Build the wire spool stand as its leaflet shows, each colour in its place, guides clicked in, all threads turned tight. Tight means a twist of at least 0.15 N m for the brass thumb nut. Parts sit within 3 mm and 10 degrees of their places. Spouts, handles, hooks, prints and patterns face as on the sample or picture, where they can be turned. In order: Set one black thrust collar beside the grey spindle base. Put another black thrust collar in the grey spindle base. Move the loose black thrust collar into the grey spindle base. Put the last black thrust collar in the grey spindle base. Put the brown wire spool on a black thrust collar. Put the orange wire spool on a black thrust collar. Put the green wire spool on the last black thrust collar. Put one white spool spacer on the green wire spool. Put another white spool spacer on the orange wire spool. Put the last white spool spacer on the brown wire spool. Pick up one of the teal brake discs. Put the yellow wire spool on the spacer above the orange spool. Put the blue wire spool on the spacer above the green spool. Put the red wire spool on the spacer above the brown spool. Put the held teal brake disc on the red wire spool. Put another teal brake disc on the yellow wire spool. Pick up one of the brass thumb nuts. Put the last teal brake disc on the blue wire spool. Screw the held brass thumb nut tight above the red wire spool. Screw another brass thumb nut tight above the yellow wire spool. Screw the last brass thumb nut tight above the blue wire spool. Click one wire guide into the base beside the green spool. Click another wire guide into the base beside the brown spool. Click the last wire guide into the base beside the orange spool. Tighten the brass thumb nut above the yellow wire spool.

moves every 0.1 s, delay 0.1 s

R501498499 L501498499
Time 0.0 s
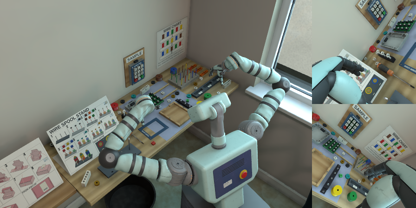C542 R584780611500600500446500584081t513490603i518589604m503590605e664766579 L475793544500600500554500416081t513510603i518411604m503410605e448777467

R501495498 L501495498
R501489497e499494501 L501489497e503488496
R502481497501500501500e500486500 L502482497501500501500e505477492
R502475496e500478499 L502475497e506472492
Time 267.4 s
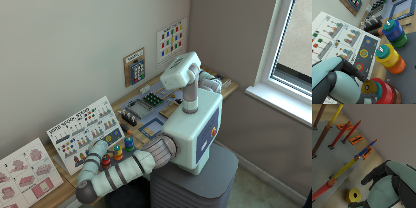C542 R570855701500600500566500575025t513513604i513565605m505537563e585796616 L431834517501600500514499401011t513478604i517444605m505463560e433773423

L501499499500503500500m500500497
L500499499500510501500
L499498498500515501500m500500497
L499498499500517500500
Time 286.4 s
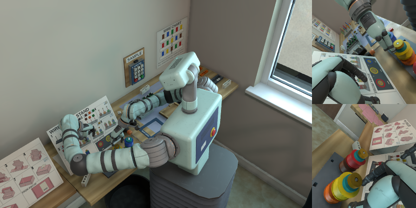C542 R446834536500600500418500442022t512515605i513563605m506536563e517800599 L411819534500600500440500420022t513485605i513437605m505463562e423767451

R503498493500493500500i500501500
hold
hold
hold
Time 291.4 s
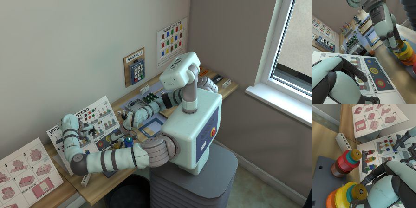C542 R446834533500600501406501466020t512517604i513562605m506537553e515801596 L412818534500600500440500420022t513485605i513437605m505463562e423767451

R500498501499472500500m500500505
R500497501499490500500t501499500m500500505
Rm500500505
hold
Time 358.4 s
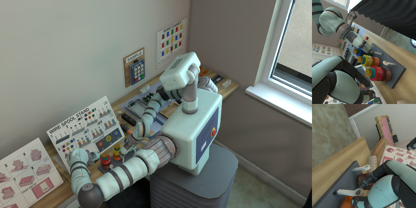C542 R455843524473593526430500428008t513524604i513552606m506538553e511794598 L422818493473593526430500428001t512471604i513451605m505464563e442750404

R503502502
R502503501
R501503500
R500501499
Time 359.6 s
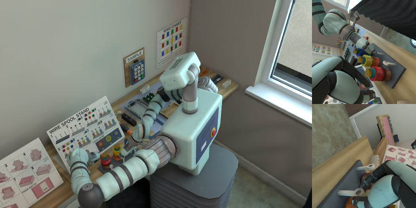C542 R455846524473593526430500428008t513524604i513552605m506538553e511796597 L422818493473593526430500428001t512471604i513451605m505464563e442750404

hold
Rt501506499i501495499
Rt499500500i500500501
Rt500499500i500501500
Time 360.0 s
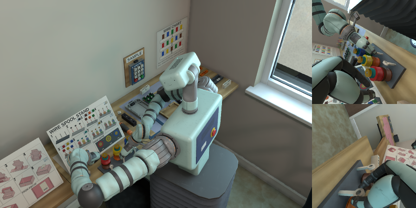C542 R455846524473593526430500428009t513524605i513553606m506538553e511796597 L422818493473593526430500428001t512471604i513451605m505464563e442750404

Rt500498500i500501500
Rt500498500i500502499
Rt500497500
Rt500496500i500505500m500499503
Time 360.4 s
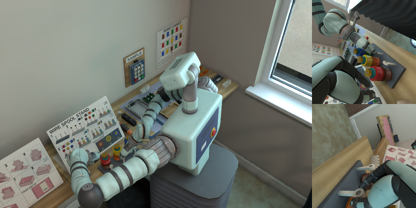C542 R455846524473593526430500428012t513521605i513555606m506538553e511796597 L422818493473593526430500428001t512471604i513451605m505464563e442750404

Rt500498500m500499506
Rm500498506
Rm500500505
Rm500500504
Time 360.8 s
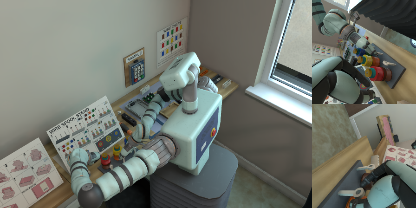C542 R455846524473593526430500428016t512519605i513559606m506536559e511796597 L422818493473593526430500428001t512471604i513451605m505464563e442750404

Rm500500502
R501498500m500500502
R501496500
R501494501t500506500i500493500
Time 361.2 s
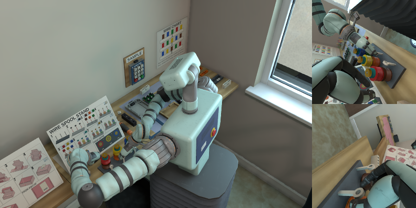C542 R455846524473593526430500428016t512519605i513559606m506536562e511796597 L422818493473593526430500428001t512471604i513451605m505464563e442750404

R501492501t500512500i500488500
R501491501t500504499i500495499
R502490501t501509498i502491497m500500498
R502492500t501509498i502491497m500500497
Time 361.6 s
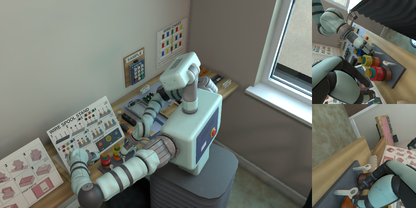C542 R455842524473593526430500428003t513527604i513550605m506536562e511794598 L422818493473593526430500428001t512471604i513451605m505464563e442750404

Rt501509498i501492498
R501498500t500497501i499504502m500500502
Rt500495501i499505502
Rt500501500i500499500m500500501
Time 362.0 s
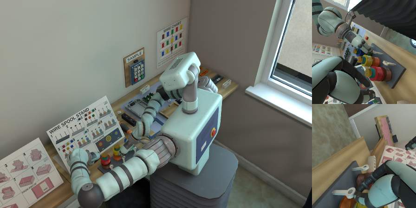C542 R455842524473593526430500428000t513530604i514548605m506536562e510794598 L422818493473593526430500428001t512471604i513451605m505464563e442750404

R501500500t500499501i499500500m499500501
R501502500t500508498i501491497m500500499
R502503500t499500501i500500501m500500501
R502504500t499502501i500499501
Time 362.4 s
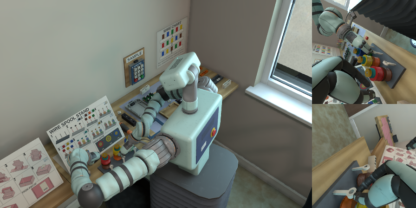C542 R455843524473593526430500428000t513533604i514544604m505536562e511794598 L422818493473593526430500428001t512471604i513451605m505464563e442750404

R501506500t500504499i500497499m500501500
R501507501i501496498m500500498
R502508501
R501507502500500500500m500500498
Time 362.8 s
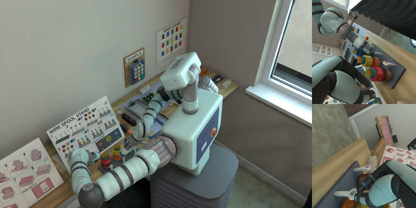C542 R455843524473593526430500428000t510532604i514546605m505536561e511795597 L422818493473593526430500428001t512471604i513451605m505464563e442750404

hold
R500506502
hold
R501504502t504504499i501496499e499498501
R501501502t503501500i500499500m500500501
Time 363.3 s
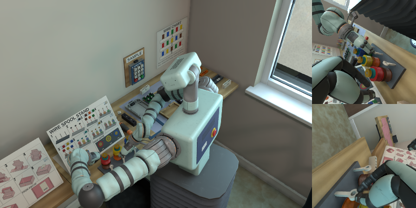C542 R455843524473593526430500428000t510532604i514546605m505537560e510795597 L422818493473593526430500428001t512471604i513451605m505464563e442751405

R500498502t503498500i499502500m500500502
R501494502t502497501i499504501
R502492501t502496501
Ri500502500m500500501
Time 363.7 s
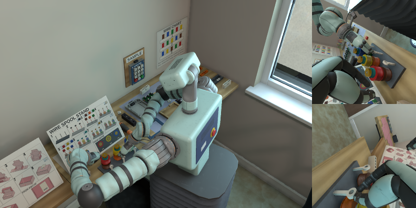C542 R455842524473593526430500428001t512530604i513549606m505537562e510793598 L421818493473593526430500428001t512471604i513451605m505464563e442750404

Rt500499500
hold
hold
R503495501
R506490501
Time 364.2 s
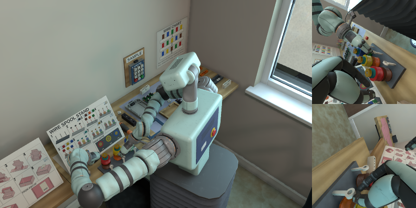C542 R455841524473593526430500428002t513529604i513549605m505537563e510793598 L422818493473593526430500428001t512471604i513451605m505464563e442750404

R510483502
R514476502
R518469503
R521465503t500497500i499503500
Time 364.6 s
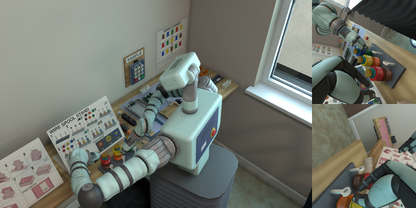C542 R460833525473593526430500428002t513529604i513549605m505537563e510790601 L422818493473593526430500428001t512471604i513451605m505464563e442750404

R519467503t500492500i499509500
R516472502t500486500i499514500
R512480502t500485500i500515500
R508488501
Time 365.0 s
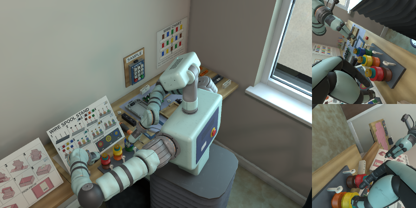C542 R467820526473593526430499428017t512519605i512560605m505537563e509785604 L422818493473593526430500428001t512471604i513451605m505464563e442750404

R504494501
hold
hold
hold
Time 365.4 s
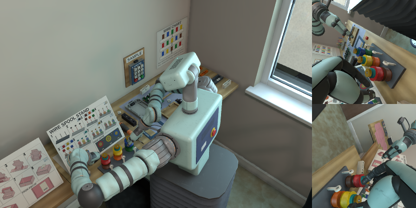C542 R468818526473593526430500428028t512511604i513567605m505537563e509784604 L422818493473593526430500428001t512471604i513451605m505464563e442750404

R498499501499500499500
R494500502498500497500
R487502505495500495500
R480503507493500493500
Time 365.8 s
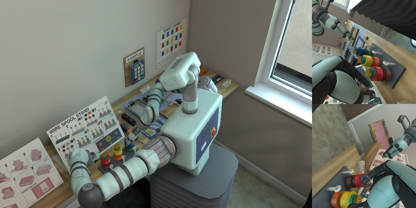C542 R465819527477595522430500428029t512511604i513568605m505537563e510783605 L422818493473593526430500428001t512471604i513451605m505464563e442750404

R474504509491500491500
R471505510489500490500
R472505511490500490500
R474505510491500491500
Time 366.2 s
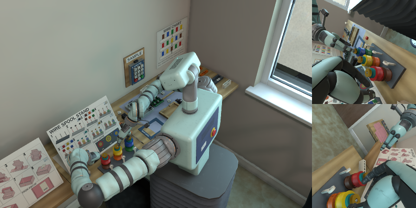C542 R453822531493599509430501428029t512511604i513568605m505537563e510781607 L422818493473593526430500428001t512471604i513451605m505464563e442750404

R480508507492501494500
R487511505495501496500
R494513503498500498500
R499514501499500500500
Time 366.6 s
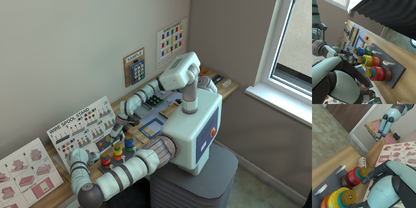C542 R446827533500600500430500429029t512511604i513568605m505537563e509783605 L422818493473593526430500428001t512471604i513451605m505464563e442750404

R502514500
R502512500t500503500i500497500
R502509501t500505500i500496500
R501505500t501517497i501484497m500500498
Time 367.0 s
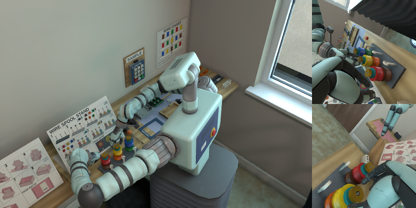C542 R446833533500600500430500429025t512513604i513565605m505537563e511786604 L422818493473593526430500428001t512471604i513451605m505464563e442750404

R501502500t500501500i500499500m499500500
Rt501513497i501487497m500500499
Rt500496501i499505501m500500501
hold
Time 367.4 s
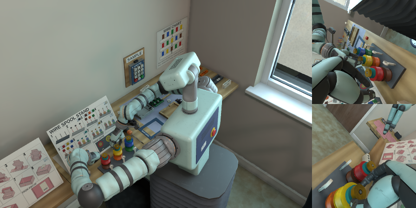C542 R446834533500600500430500429014t513520604i513557604m505537562e511787604 L422818493473593526430500428001t512471604i513451605m505464563e442750404

Rt500502500i500499500
Rt501518496i502482496m500500498
R502498500t503530489i504471489m500500497
Rt500503500i500500501m500500501
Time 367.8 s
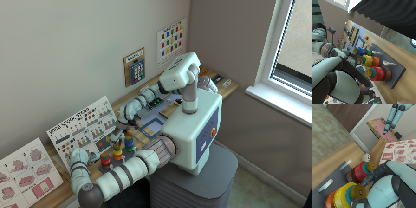C542 R446834533500600500430500429012t513522604i515556605m505537561e511787604 L422818493473593526430500428001t512471604i513451605m505464563e442750404

Rt501515496i500488496m500499500
Rt503527490i500476490m500500498
R501498500500501500500t504532486i504470486m500500497
R501498499500508500500m500500497
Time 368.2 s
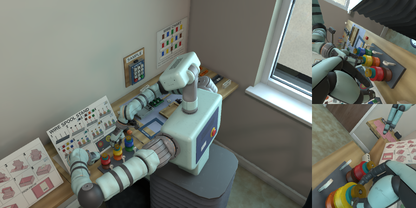C542 R446834533500600500429500429010t512522604i521553605m505537559e511787604 L422818493473593526430500428001t512471604i513451605m505464563e442750404

R501498500500515500500t506533485i497473486m500500497
R499498502500519500500t509533485
R498498503500520501500t512533485m500500497
R498498503501520501500
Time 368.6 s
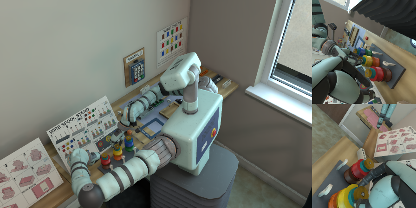C542 R447834532500600499414500449010t506523604i516553604m505537556e512790603 L422818492473593526430500428001t512471604i513451605m505464563e442750404

R498498503501520500500
R498498503500520501500t515533485m500501498
R499498504500521501500
R498498505501521500500
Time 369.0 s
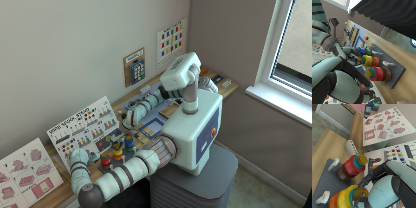C542 R446834530500600499403500476000t521539599i515549603m505537553e512795598 L422818492473593526430500428001t512471604i513451605m505464563e442750404

R499498508501519500500t496517491i503474486
R502497509501512501500t494508497
R504497508
Rt494507497
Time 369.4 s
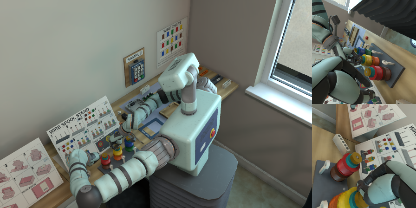C542 R445834530500600499400500493000t522548595i515546603m505537553e511797595 L421818492473593526430500428001t512471604i513451605m505464563e442750404

Ri504477486
Ri504476486
R502498502500500500500
hold
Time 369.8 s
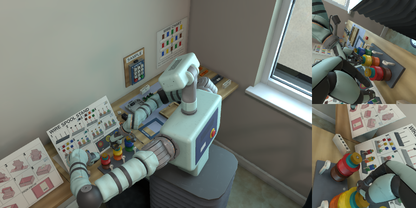C542 R445834530500600499400500493000t522549596i514545603m505537553e511797595 L421818492473593526430500428001t512471604i513451605m505464563e442750405

hold
R503498504t495506495i504478487
hold
Rt495501498i503482491m500501498
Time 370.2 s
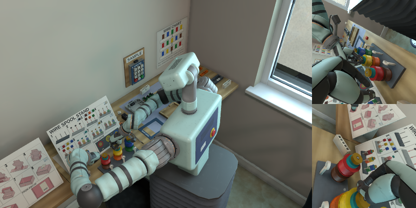C542 R445834530500600499400500492000t522548595i515545603m505537553e511797595 L421818493473593526430500428001t512471604i513451605m505464563e442750404

Rt494495502i501489496
Rt493488505i499497500m500501498
Rt493482506i498505502m500501498
R502497504t493484506i498505502m500500501
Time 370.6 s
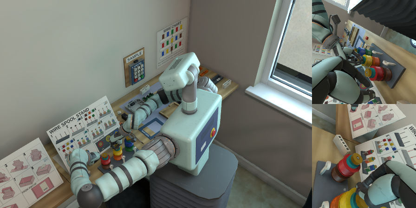C542 R446834530500600499400500492000t519540599i514548605m505539550e511797595 L422818492473593526430500428001t512471604i513451605m505464563e442750404

R502494504i499503501m500499504
R502491504t497504499i501489496m500498505
R501490503t498517492i504475487
R501489503t499515494i504479490
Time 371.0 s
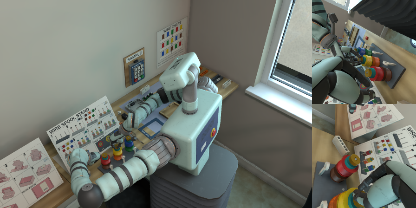C542 R446831530500600499400500493000t517539599i514547604m505537555e510796595 L422818493473593526430500428001t512471604i513451605m505464563e442750404

R502489502t498495502i500498498m500500504
R502491500t496477505i497517502m500500505
Rt496472505i498522502m500500503
Rm500500502
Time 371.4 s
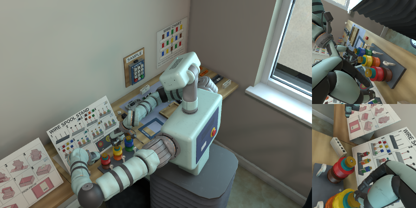C542 R446828530500600499400500493013t514522603i513558605m505537559e509795595 L422818493473593526430500428001t512471604i513451605m505464563e442750404

Rm500500502
Rm500500503
hold
hold
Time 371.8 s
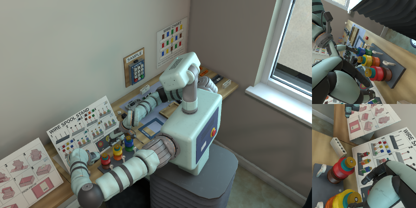C542 R446828530500600499400500493028t513511604i513567606m505537562e509795595 L422818493473593526430500428001t512471604i513451605m505464563e442750404

R501499502500498500500
R501499503500496500500
R501500504500494501500
R502501505500492501500
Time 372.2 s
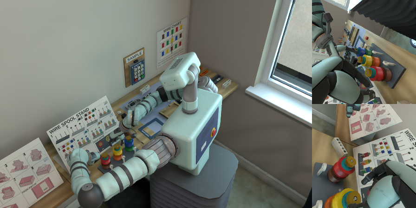C542 R446828531500600499401500487028t513511604i513567606m505537562e510794597 L422818493473593526430500428001t512471604i513451605m505464563e442750404

R502502505500492500500
R501503504500492500500
R501504501500493500500
R502505501500494500500
